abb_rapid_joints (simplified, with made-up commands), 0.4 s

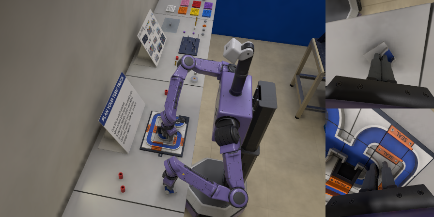R joints 108 -8 63 89 -43 -77 63, 372 112 35, -6 -5 -100, -70 71 1, 15. L joints 143 131 38 133 -68 -134 44, 306 424 28, 0 0 -100, 33 94 0, 6. Torso joints 696. Base. Camera 237 1170 1425, 12 -68 -73, -98 -20 3
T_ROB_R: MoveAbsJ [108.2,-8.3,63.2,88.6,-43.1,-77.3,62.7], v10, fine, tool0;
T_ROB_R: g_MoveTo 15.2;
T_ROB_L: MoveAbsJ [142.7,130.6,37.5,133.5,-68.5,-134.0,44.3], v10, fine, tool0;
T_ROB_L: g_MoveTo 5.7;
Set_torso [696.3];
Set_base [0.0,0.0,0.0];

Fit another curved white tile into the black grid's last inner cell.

T_ROB_R: MoveAbsJ [112.6,-4.0,66.0,92.6,-40.1,-80.0,66.7], v100, fine, tool0;
T_ROB_L: MoveAbsJ [140.5,121.6,42.9,135.1,-58.6,-133.9,55.2], v100, fine, tool0;
T_ROB_L: g_MoveTo 0.0;
